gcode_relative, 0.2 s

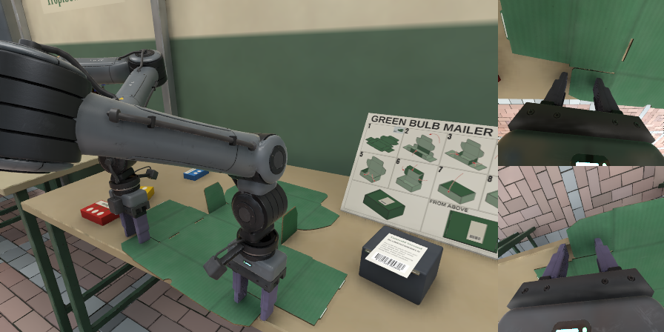R 502 -386 18, -5 6 -100, -56 82 8, 50. L 291 -77 19, 4 -6 -100, 57 -82 8, 50. Base. Camera 374 -795 458, 28 89 -37, 95 -31 -3

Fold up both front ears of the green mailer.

T1 G91 G1 X0.5 Y-0.8 Z-5.2
T2 G91 G1 X0.3 Y-0.4 Z-5.2
